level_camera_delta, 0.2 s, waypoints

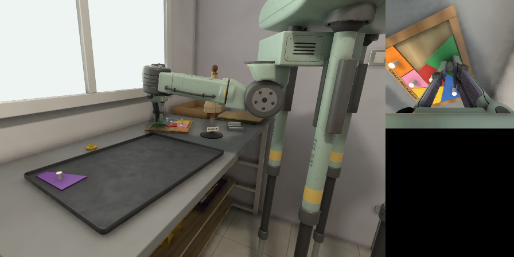R -174 268 1131, 0 100 0, -88 0 47, 11. Base. Camera 319, 1 27 96, 100 -2 0

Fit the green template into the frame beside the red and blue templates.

R500516501500498500489 B499499501
